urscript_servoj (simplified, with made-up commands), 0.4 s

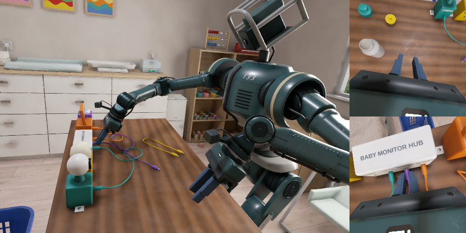R joints 68 37 -78 85 -132 66 53, 622 -198 39, 53 0 -85, 0 -100 0, 11. L joints -8 73 10 134 -117 72 28, 411 327 137, 56 -12 -82, -22 -98 0, 26. Torso joints 355. Base. Camera 641 738 476, -33 -89 -32, -94 32 9
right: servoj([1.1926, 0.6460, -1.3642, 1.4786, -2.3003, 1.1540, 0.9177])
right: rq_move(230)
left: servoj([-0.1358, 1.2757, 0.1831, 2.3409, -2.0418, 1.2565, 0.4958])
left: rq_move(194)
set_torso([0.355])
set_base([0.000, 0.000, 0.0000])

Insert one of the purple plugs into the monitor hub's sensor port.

right: servoj([1.2036, 0.6094, -1.3587, 1.3996, -2.2901, 1.1313, 0.8780])
right: rq_move(255)
left: servoj([-0.1209, 1.2814, 0.1634, 2.3339, -2.0406, 1.2511, 0.4976])
set_base([0.000, 0.000, -0.0002])
